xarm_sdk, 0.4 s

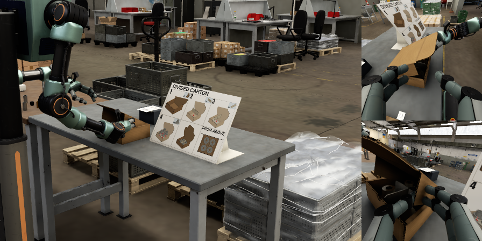R 440 -88 918, 79 60 -10, 60 -76 24, 7, tips 0 -14 146, 12 14 147, -12 7 146. L 392 140 997, 24 -84 -48, -97 -22 -11, 50, tips 0 34 146, 12 -33 146, -12 -33 147. Base. Camera -912 -1761 1548, 69 67 -28, 70 -71 1
right.set_servo_cartesian([439.8, -88.4, 918.4, 113.5, -75.2, 104.3])
right.set_gripper_position(50)
right.move_thumb(0.0, -14.2, 145.8)
right.move_index(11.5, 13.6, 147.0)
right.move_middle(-11.5, 6.8, 145.8)
left.set_servo_cartesian([391.9, 140.4, 997.4, -166.8, -60.6, -89.0])
left.set_gripper_position(334)
left.move_thumb(0.0, 33.9, 145.8)
left.move_index(11.5, -32.8, 146.5)
left.move_middle(-11.5, -32.8, 146.7)
base.move(0.0, 0.0, 0.0)

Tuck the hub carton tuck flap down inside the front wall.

right.set_servo_cartesian([441.5, -86.2, 917.3, 113.6, -74.8, 104.9])
right.set_gripper_position(0)
right.move_thumb(0.0, -8.2, 143.7)
right.move_index(11.5, 5.2, 144.5)
right.move_middle(-11.5, 4.0, 144.6)
left.set_servo_cartesian([413.2, 91.2, 1024.1, -179.8, -55.1, -89.7])
left.move_index(11.5, -33.4, 146.4)
left.move_middle(-11.5, -32.9, 146.7)
base.move(-0.1, 0.0, 0.0)
